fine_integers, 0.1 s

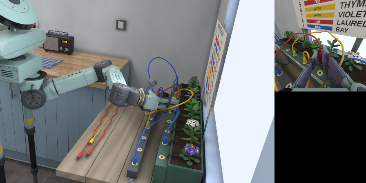R 886 -69 172, 82 51 -25, 52 -85 0, 12. Base. Camera 849 -1045 628, -11 91 -40, 98 16 10
88570,-6889,17211,-21705,-6137,-16727,1167,0,0,0

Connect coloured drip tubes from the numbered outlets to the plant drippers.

88586,-6790,14811,-21734,-6158,-16678,0,3,4,0
